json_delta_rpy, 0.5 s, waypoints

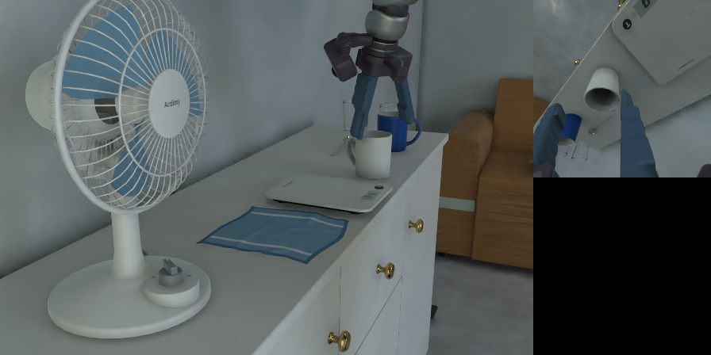R 710 165 109, 32 5 -95, -16 99 0, 116. Camera -393 747 372, 91 -31 -28, -32 -95 -1

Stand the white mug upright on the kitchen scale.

{"arm": {"position": {"x": 15.3, "y": -4.0, "z": -68.0}, "rotation": {"roll": 0.1, "pitch": -0.4, "yaw": 0.0}, "grip": 0.91}}
